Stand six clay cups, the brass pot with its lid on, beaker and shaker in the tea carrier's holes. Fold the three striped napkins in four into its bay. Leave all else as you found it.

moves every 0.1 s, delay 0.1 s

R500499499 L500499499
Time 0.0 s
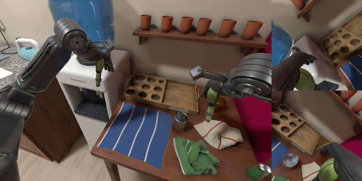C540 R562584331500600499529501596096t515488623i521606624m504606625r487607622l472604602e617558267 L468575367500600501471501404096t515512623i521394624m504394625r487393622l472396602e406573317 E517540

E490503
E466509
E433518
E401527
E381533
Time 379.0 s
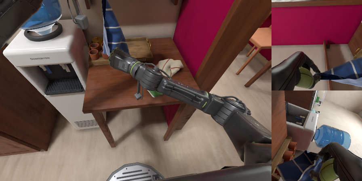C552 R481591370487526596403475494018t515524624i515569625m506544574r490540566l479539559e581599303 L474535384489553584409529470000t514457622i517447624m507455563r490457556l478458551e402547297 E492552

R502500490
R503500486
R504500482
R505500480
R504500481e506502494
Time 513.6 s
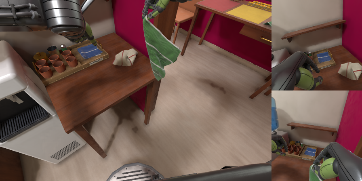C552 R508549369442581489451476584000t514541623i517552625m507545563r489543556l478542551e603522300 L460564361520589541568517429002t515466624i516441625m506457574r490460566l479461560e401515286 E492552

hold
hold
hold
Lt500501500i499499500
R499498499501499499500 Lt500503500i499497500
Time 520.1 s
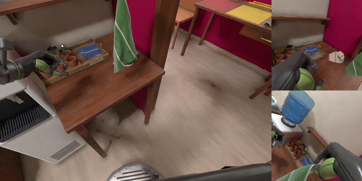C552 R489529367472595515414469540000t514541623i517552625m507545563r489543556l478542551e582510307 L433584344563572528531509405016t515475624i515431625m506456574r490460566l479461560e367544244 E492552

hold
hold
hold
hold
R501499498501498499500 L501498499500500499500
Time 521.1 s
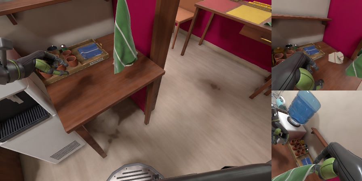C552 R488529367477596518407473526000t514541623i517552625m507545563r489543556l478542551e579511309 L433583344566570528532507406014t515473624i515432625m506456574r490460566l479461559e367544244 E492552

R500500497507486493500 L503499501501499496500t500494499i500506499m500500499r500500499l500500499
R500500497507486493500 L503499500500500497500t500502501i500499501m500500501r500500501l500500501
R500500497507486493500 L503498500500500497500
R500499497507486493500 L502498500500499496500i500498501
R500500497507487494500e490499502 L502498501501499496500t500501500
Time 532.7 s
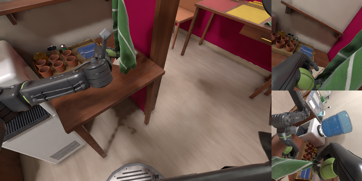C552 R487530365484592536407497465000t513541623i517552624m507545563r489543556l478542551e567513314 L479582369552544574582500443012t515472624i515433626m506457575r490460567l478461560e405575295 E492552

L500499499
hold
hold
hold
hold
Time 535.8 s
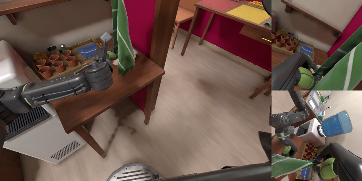C552 R487531366484592536407497465000t513541623i517552624m507545563r489543556l478542551e567513314 L480584368552544573581500442000t515461624i518448624m506455563r490457556l478459551e405576295 E492552

hold
hold
hold
hold
hold
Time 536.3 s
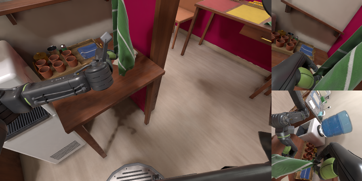C552 R487531366484592536407497465000t513541623i517552624m507545563r489543556l478542551e567513314 L480584368552544573581500442000t514461624i517448624m506455563r490457556l478459551e405576295 E492552

hold
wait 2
R501498497 L499498499500501502500
R501498495 L498496500499503504500
R502497492502500501500 L496493501499505506500
R503497490503500502500 L495491502500506509500
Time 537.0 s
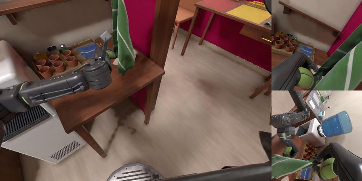C552 R487530364483591537407497465000t513541623i517552624m507545563r489543556l478542551e569513313 L479582368553548570578505438000t514461624i517448624m506455563r490457556l478459551e403574294 E492552

R504496488504500502500 L494489502500508511500
R504496487504499501500 L493488503499509513500e487479497
R504496486504499501500 L492487503499510513500
R504496486504499502500 L491487504499510513500
R504498486504499502500 L491487504499510514500
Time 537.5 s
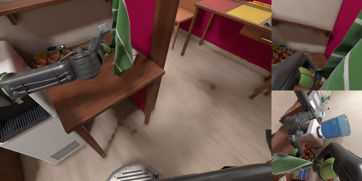C552 R489529358480588543407497463000t513541623i517552624m507545563r489543556l478542551e578513311 L475578370551560561565520427000t514461624i517448624m506455563r490457556l478459551e397565293 E492552

R503498487504499502500 L493487503499510514500
R503499488504500501500e511498493 L493488503499510513500
R503500488504500501500e511498493 L493488503499509513500
R502501487504499502500e511500495 L492487503500509513500
R502501488504499502500 L493486503500510513500
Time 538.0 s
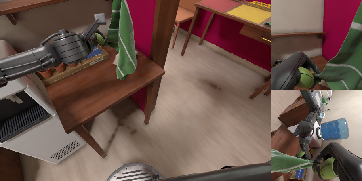C552 R490528352477584549408497462000t513541623i517552624m507545563r489543556l478542551e585513307 L471572372544573552544533416000t514461624i517448624m506455563r490457556l478459551e393555290 E492552

R502503489504499501500 L493488504499510514500e497480497
R502504489504499501500 L493490504499510514500e496480496
R502505490504499502500 L493490503499510513500
R501506490504499502500 L493491503499510513500
R500509490504500501500 L493492503499509514500
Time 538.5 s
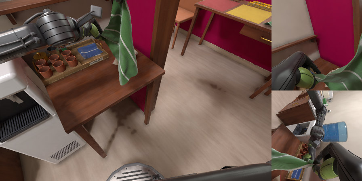C552 R491531347474579555408497460000t513541623i517552624m507545563r489543556l478542551e591514305 L466567374533584543518539410000t514461624i517448624m506455563r490457556l478459551e391545288 E492552

R500510491504500501500 L493493503499509514500
R500510491504499502500 L494493503500510513500
R500511491504499502500 L494495503500510513500
R499512491504499502500 L493496503499510514500
R499514492504499501500 L493496502499510514500
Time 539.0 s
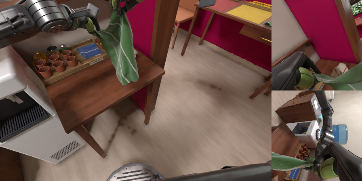C552 R491537343471574561409498459000t513541623i517552624m507545563r489543556l478542551e595517303 L462565376517591537492539408000t514461624i517448624m506455563r490457556l478459551e392539288 E492552

R498516493504499501500e506502498 L494497502499510513500e503488500
R498517493504499502500 L494498503499509513500e504488501
R498517493504499502500 L494498503500509514500
R498518494504500501500 L494499502500510514500
R497519495504500501500 L493499502499510513500
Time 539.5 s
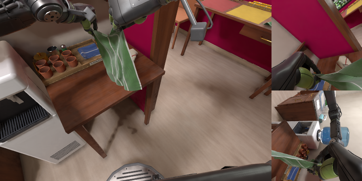C552 R489547340468568566409499458000t513541623i517552624m507545563r489543556l478542551e598519302 L458565378499594534466532412000t514461624i517448624m506455563r490457556l478459551e393534288 E492552

R496519495504499502500 L493499503499510513500
R495519496504499502500 L493499503499510514500
R495520497504500502500 L494499502499510514500
R494520497504500501500e497501503 L494499502500509514500
R494520496504499501500e496502504 L493499502500509513500
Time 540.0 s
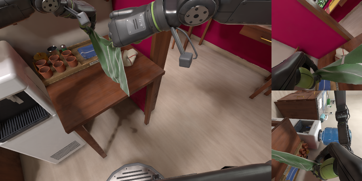C552 R487558339466562570410499457000t513541623i517552624m507545563r489543556l478542551e598521303 L454565380482592534444519419000t514461624i517448624m506455563r490457556l478459551e396531289 E492552

R495518496504499501500e497506505 L494499502499509512500t502489496
R496515497503499501500e498509506 L495499501499507510500
R497510498503499501500e498508505 L497499500500505507500
R498506499502500501500 L498498500500503505500
hold
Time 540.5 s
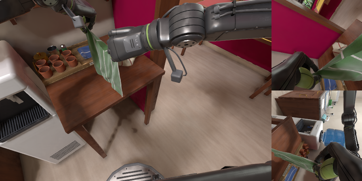C552 R485565338464558573410500456000t513541623i517552624m507545563r489543556l478542551e597524306 L451564381471589536433508426000t514461624i517448624m506455563r490457556l478459551e398530290 E492552

L500499499
R500499498
hold
hold
L500499499500501500500
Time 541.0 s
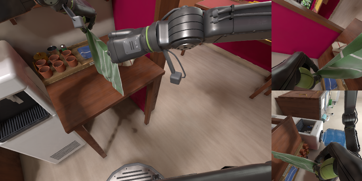C552 R484565338464558573410499456000t513541623i517552624m507545563r489543556l478542551e597524306 L451565381470588536433508426000t514461624i517448624m506455563r490457556l478459551e398530290 E492552

hold
hold
R499499500
hold
hold
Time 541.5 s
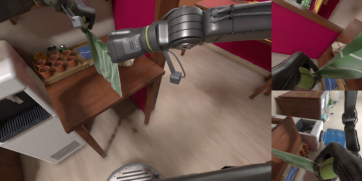C552 R484565338464558573410499456000t513541623i517552624m507545563r489543556l478542551e597524306 L451565381471588536432507427000t514461624i517448624m506455563r490457556l478459551e398530290 E492552

R500499498
hold
hold
hold
hold
hold
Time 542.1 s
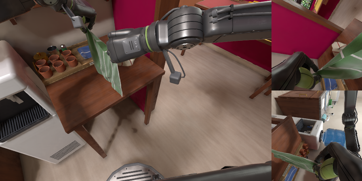C552 R484565338464558573410499456000t513541623i517552624m507545563r489543556l478542551e597524306 L451565381471588536432507427000t514461624i517448624m506455563r490457556l478459551e398530290 E492552

hold
R501501499 L501499498
R503504498 L502500498
R505507497 L504502498
R506510496501500500500 L506503498
R506514496 L507506498501499500500
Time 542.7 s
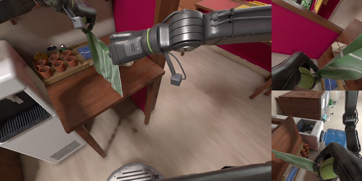C552 R486567338464558573410499456000t513541623i517552624m507545563r489543556l478542551e599527306 L452565381471588536432507427000t514461624i517448624m506455563r490457556l478459551e398530291 E492552

R506517496 L505509497e501500501
R503518497 L502512496
R499517496500499499500 L498513496
R494516493501499499500 L494515494500500499500
R490515491501500498500 L490515491501500498500
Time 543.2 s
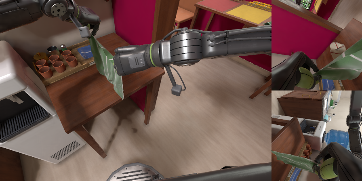C552 R487577336463557573411500455000t513541623i517552624m507545563r489543556l478542551e599535308 L453572380470588537433508426000t514461624i517448624m506455563r490457556l478459551e396532290 E492552

R486514489501500498500 L486513488502500498500
R484512487502500498500 L484512486502500498500
R483511485502500498500 L483510485501500498500
R483510485502500498500 L483510485501500498500
R483510485502500498500 L483509485502500498500
